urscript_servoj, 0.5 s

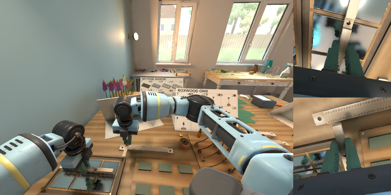R joints 115 43 -85 98 86 -92 100, 540 -221 95, 0 0 -100, -71 -71 0, 13. L joints 113 1 -89 62 -96 87 106, 576 -27 49, -1 -1 -100, 71 -70 -1, 13. Torso joints 354. Base. Head -40 26. Camera 202 -59 518, 69 -58 -44, -65 -76 0
servoj([2.0141, 0.7433, -1.4794, 1.7052, 1.5008, -1.6053, 1.7419]) # right
rq_move(225) # right
servoj([1.9804, 0.0185, -1.5523, 1.0827, -1.6776, 1.5266, 1.8545]) # left
rq_move(225) # left
set_torso([0.354])
set_base([0.000, 0.000, 0.0000])
set_head([-0.7039, 0.4519])

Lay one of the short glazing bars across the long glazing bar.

rq_move(255) # right
servoj([1.9516, 0.0123, -1.5676, 1.0660, -1.6961, 1.4975, 1.8465]) # left
rq_move(255) # left
set_head([-0.7018, 0.4519])
